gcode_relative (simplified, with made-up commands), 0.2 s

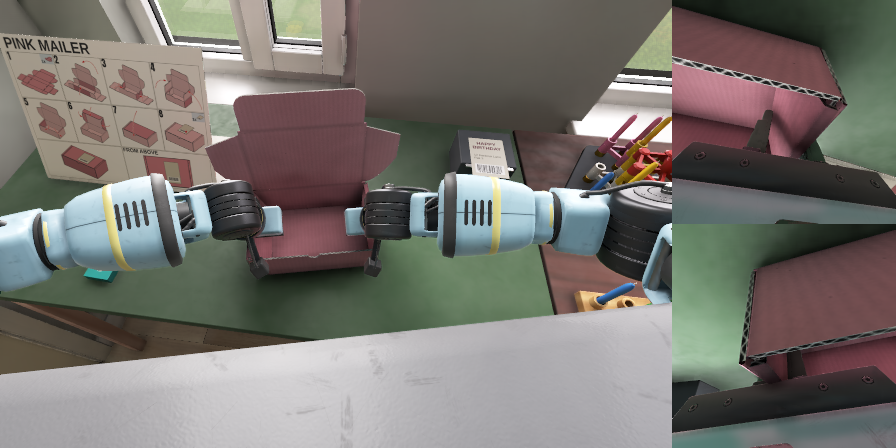R 520 -113 22, 49 0 -87, 1 100 0, 9. L 518 111 30, 39 0 -92, 0 100 0, 32. Base. Head -6 58. Camera 159 -7 605, 53 -6 -84, -10 -99 0

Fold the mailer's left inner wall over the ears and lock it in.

T1 G91 G1 X0.0 Y0.0 Z0.0 A0.0 B0.0 C0.0 S0.0
T2 G91 G1 X1.1 Y3.6 Z-2.2 A0.3 B-5.4 C0.0 S22.0
